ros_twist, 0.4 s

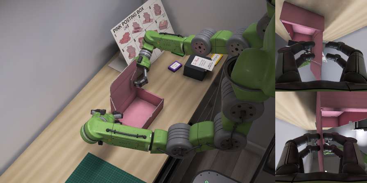R 592 -41 135, -9 91 -42, -100 -10 1, 2, tips 18 -9 128, 18 10 129, -18 11 129, -18 -10 128. L 576 184 158, 27 -72 -64, 94 35 1, 29, tips 18 22 130, 18 -22 130, -18 -24 130, -18 22 130. Base. Camera 24 890 1287, 34 -58 -74, -87 -50 0

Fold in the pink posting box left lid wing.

right_twist: {linear: {x: 0.000, y: 0.000, z: 0.000}, angular: {x: 0.00, y: 0.00, z: 0.00}}
right_gripper: {position: 0.000}
right_thumb: {thumb_x: 0.000, thumb_y: 0.000, thumb_z: 0.000}
right_index: {index_x: 0.000, index_y: 0.000, index_z: 0.000}
right_middle: {middle_x: 0.000, middle_y: 0.000, middle_z: 0.000}
right_ring: {ring_x: 0.000, ring_y: 0.000, ring_z: 0.000}
left_twist: {linear: {x: -0.026, y: -0.091, z: -0.014}, angular: {x: -0.47, y: -0.14, z: -0.28}}
left_gripper: {position: 0.040}
left_thumb: {thumb_x: 0.000, thumb_y: 0.011, thumb_z: 0.001}
left_index: {index_x: 0.000, index_y: -0.013, index_z: 0.000}
left_middle: {middle_x: 0.000, middle_y: -0.018, middle_z: 0.000}
left_ring: {ring_x: 0.000, ring_y: 0.013, ring_z: 0.000}
cmd_vel: {linear: {x: 0.000, y: 0.000}, angular: {z: 0.000}}
